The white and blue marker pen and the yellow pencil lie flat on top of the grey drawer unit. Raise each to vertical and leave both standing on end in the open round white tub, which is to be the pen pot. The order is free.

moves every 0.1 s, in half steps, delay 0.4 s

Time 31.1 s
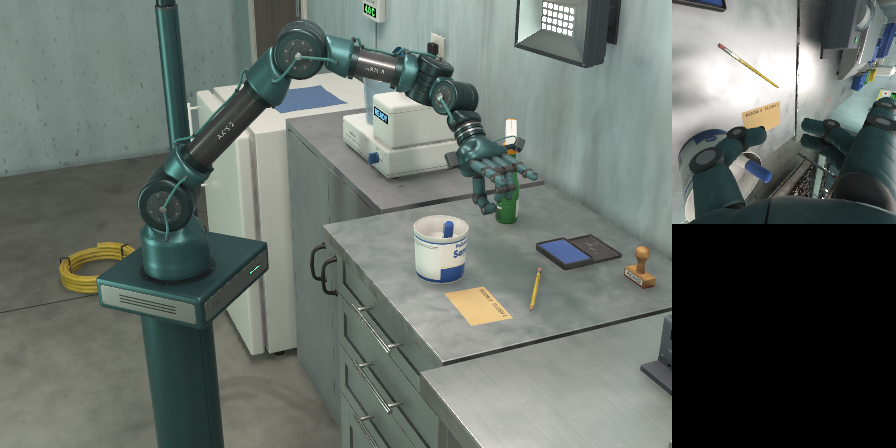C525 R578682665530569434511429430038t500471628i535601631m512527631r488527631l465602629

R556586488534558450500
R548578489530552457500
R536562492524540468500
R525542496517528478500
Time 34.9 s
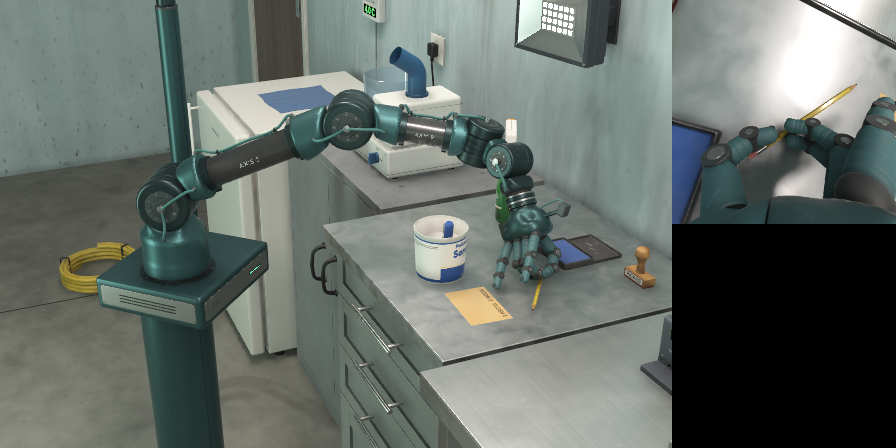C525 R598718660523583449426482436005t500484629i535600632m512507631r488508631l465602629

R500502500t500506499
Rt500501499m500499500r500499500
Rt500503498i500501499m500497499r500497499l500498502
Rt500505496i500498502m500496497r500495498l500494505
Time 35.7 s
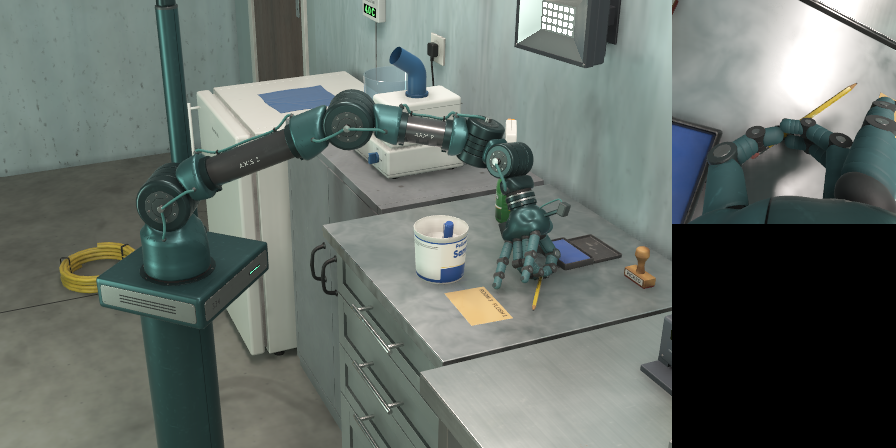C525 R598717660523583449426482436000t500490629i535599633m512502630r488508630l465600631

Ri500493504l500493505
R500502500500498500500
R500502500500490500500i500496502l500495503
R500502500500480500500i500495503l500497502
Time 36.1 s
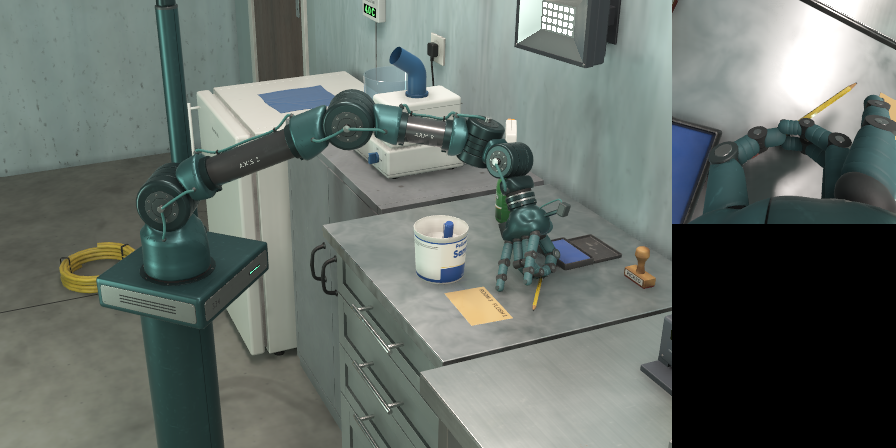C525 R598718660523583449426482436000t500492627i535591639m512502629r488504628l465593637

R499502501500464500500i500494503l500497502
R497502503501448501500i500496502l500496502
R495502506503434500500i500498501l500497502
R496502507503426500500i500498501
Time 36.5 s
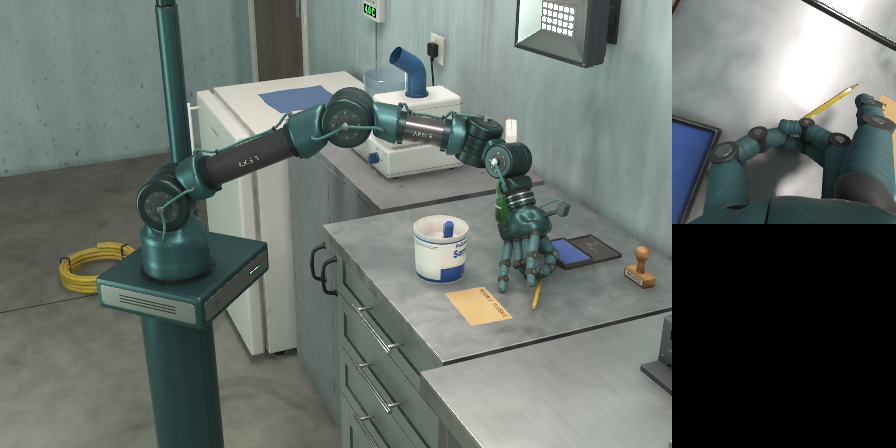C525 R598718660526583450429481432000t500493627i535584642m512502629r488504629l465589640

R495504509503422500500l500496502
R495504509501422501500l500498501
R495504509501422501500l500498501
R495504509500420503500i500499500l500496502
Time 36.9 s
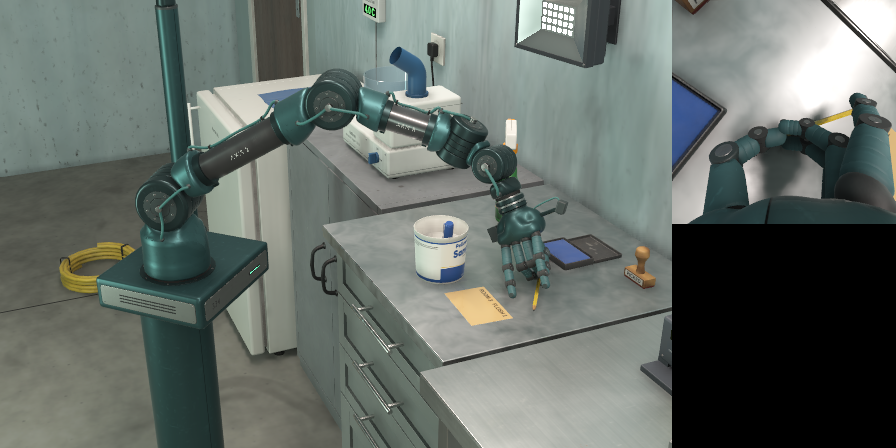C525 R598717662541583464460481411000t500493627i535580644m512502629r488504629l465588640

R493506507500420503500r500498499
R493506510500422503500i500499500l500496502
R495504509499428501500l500496502
R496502510499434501500l500495503
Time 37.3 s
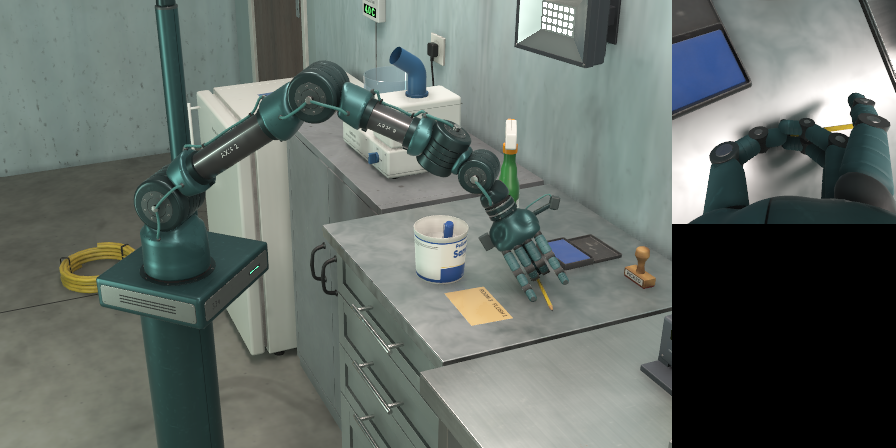C525 R597717664552584488508481402000t500493627i535578645m512502629r488504629l465586641

R499502507500448500500t500503498
R499502504501464501500i500501500m500498499l500496502
R497502503501482501500t500499499i500507497m500502500r500502500l500501499
R499502501t500492502i500516491m500510502r500510502l500505497
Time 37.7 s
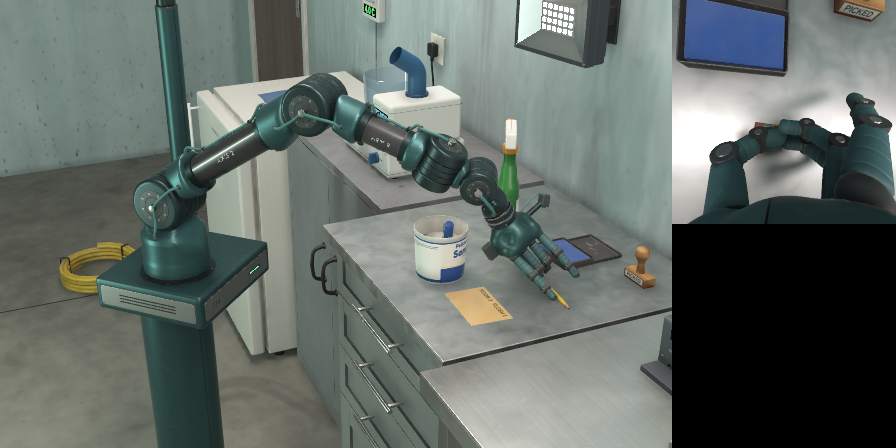C525 R596718666551585510551479416000t500493627i535577645m512502629r488503629l465585642

Rt500487502i500517490m500513501r500513502l500511492
Ri500515490m500514501r500512501l500510493
Rt500491501i500511491l500513490
Ri500507494r500504500l500509493
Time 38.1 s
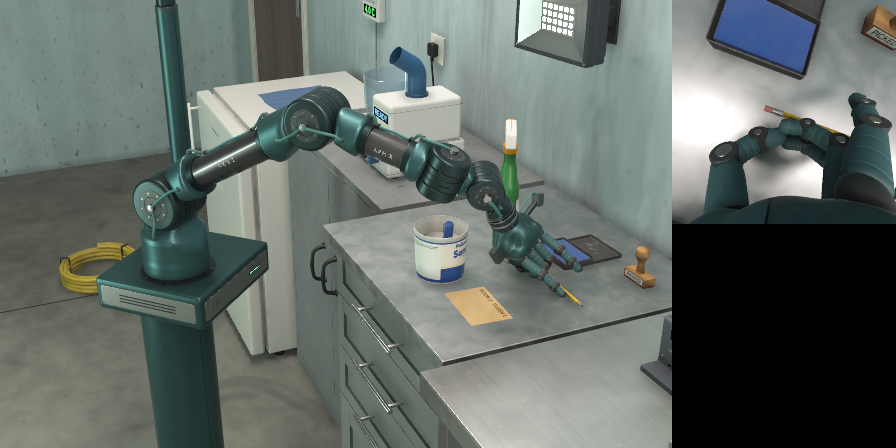C525 R595718667548586518563480425000t500491627i535584642m512505629r488506629l465587641

Rt500497500
hold
hold
R500498500
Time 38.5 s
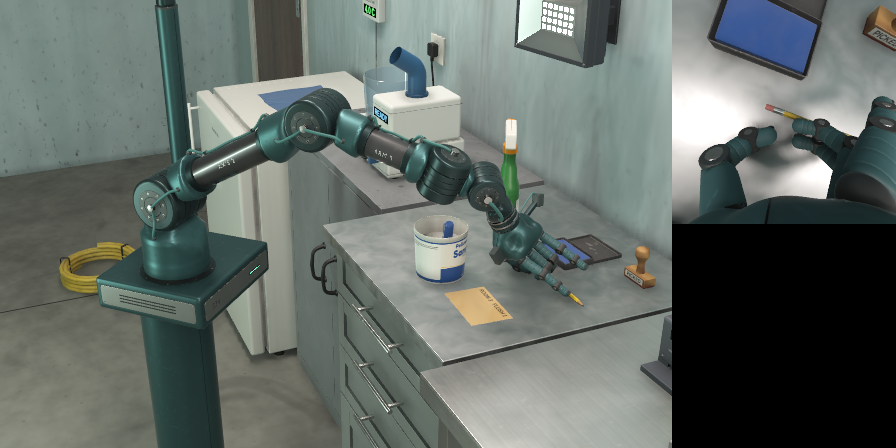C525 R596718667548586518564480425018t500481628i535600631m512518630r488518630l465601631

R500494500
R500486500
R497478500501508501500
R494474500503520503500
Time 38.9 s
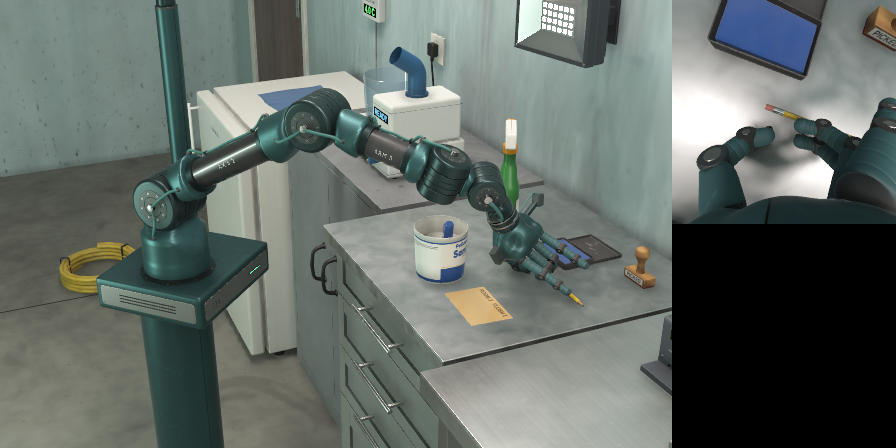C525 R596718667548586518564480425020t500480628i535602629m512519631r488519630l465603629

R492476503505538507500
R489484503505552510500
R488486505506564511500
R485492505508572512500
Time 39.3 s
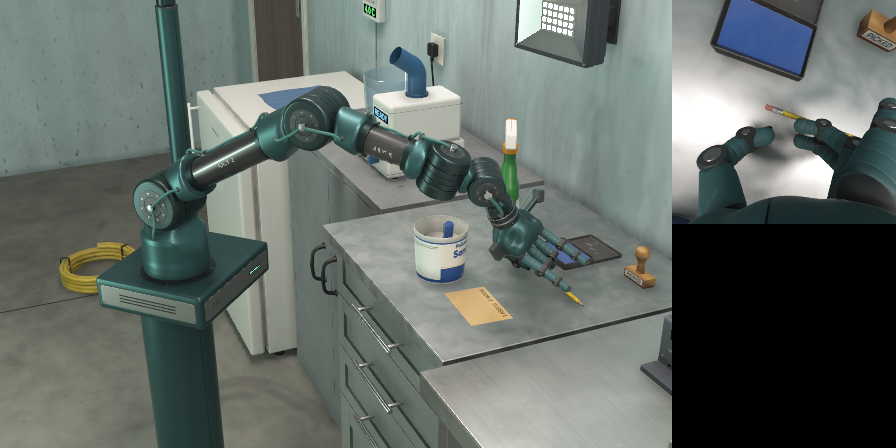C525 R595714667549586517560481422021t500480628i535602629m512519631r488519630l465603629

R485492505508576515500
R488494505508574515500
R489494503506568514500
R489494503506562511500
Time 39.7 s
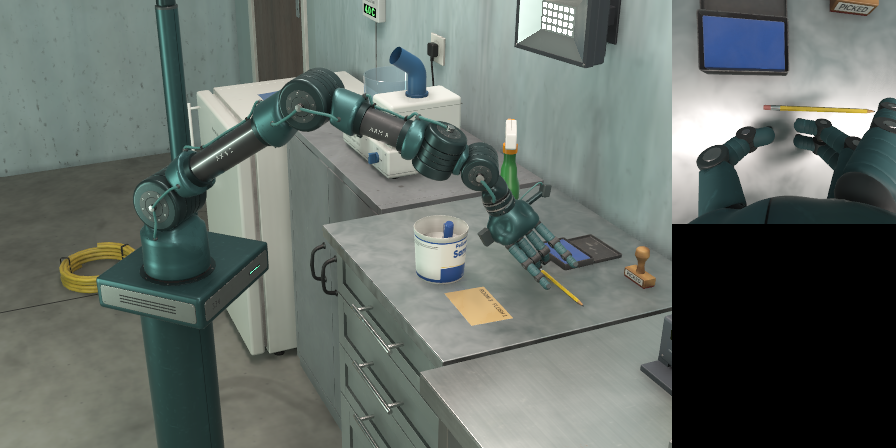C525 R593712667546589502527489404021t500480628i535602629m512519631r488519630l465603629

R492496503503546508500
R495498503502530507500
hold
hold
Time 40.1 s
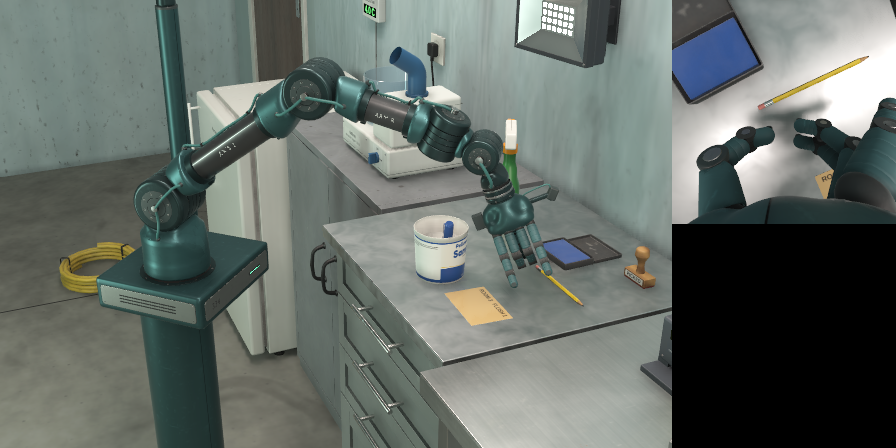C525 R590711667536593488482494402021t500480628i535602629m512519631r488519630l465603629

R500500500500500500500
hold
R500500500
R507502498499498499500t500497500m500503500r500503500
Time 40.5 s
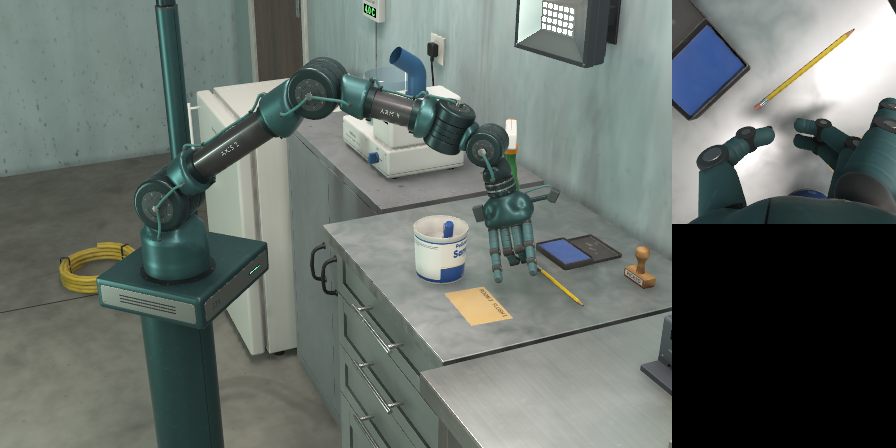C525 R589710668531594484469495405021t500480628i535602629m512519631r488519630l465603629

R518504495496496496500t500493500m500506500r500506500
R535506491491492495500r500506500
R553508486488490492500
R560510484485488489500
R557518484485488489500
R542522489488492492500
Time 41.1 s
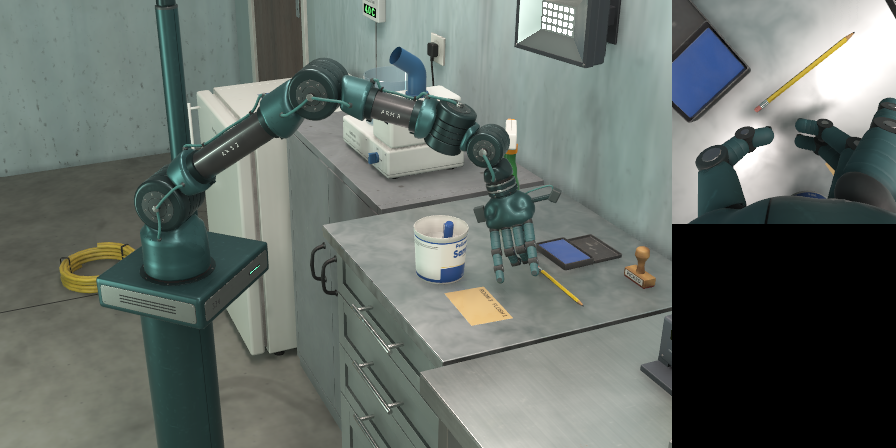C525 R591711667533593484471494405027t500477628i535602629m512522631r488522630l465603629

R524530494
R505528497499498499500
R491520498
R480512495
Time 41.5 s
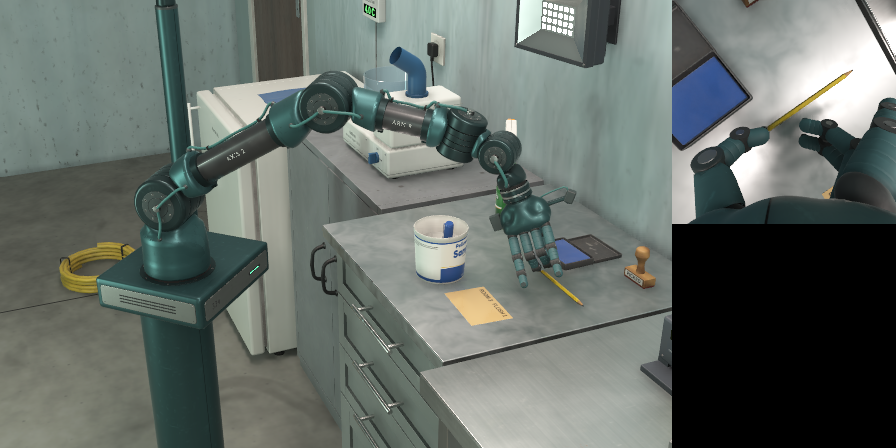C525 R602713664540589478477486404033t500473628i535602629m512525631r488525630l465603629

R471504493
R465502491500502503500
R464500489503504505500
R464502486506506511500
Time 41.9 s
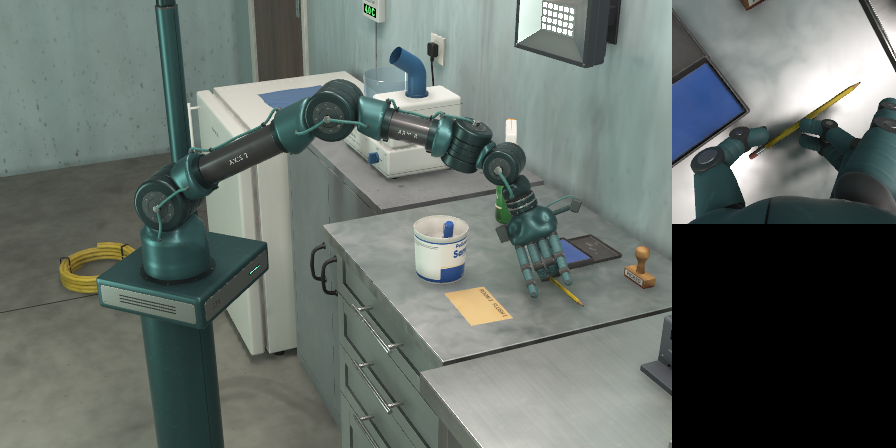C525 R603718663541589478479485403033t500473628i535602629m512525631r488525630l465603629

R464502484509508516500
R465504482511508518500
R466504481512508519500
R470502479509508516500
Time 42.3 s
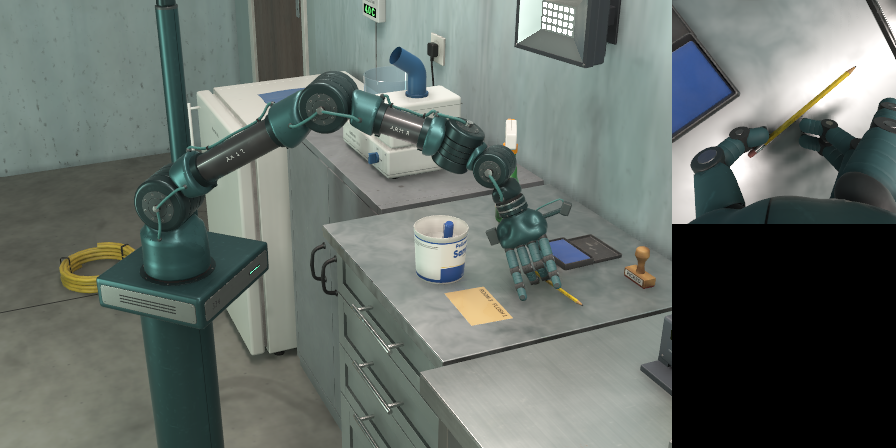C525 R596718662538590478477486404033t500473628i535602629m512525631r488525630l465603629

R479502484508506515500
R488502489505504510500
hold
hold
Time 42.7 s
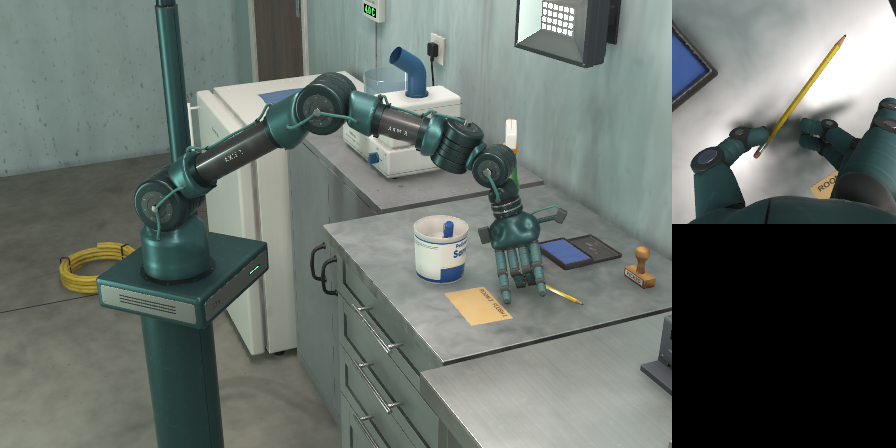C525 R590719658527595483474490404033t500473628i535602629m512525631r488525630l465603629

hold
R499500504500506500500t500503500m500498500r500498500
R500500508501514501500t500505500m500495500r500495500
R499498516504524504500t500503500i500499501m500499500r500499500l500499501
